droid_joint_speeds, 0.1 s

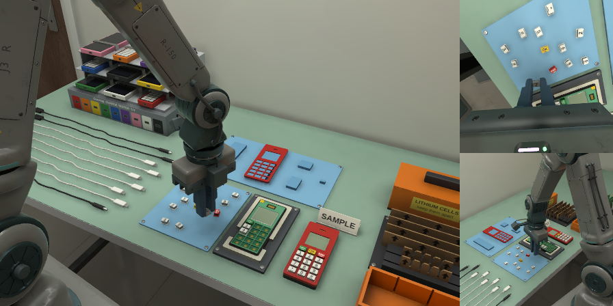R joints -8 19 -19 133 12 31 82, 411 -55 53, -1 0 -100, 98 -22 -1, 12. Torso joints 481. Base. Camera -50 -434 588, 67 47 -57, 58 -82 0

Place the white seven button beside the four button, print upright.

[0.54, -0.02, 0.38, -0.02, -0.28, -0.04, -1.75, 0.90, 0.000, 0.000, 0.000, 0.00]
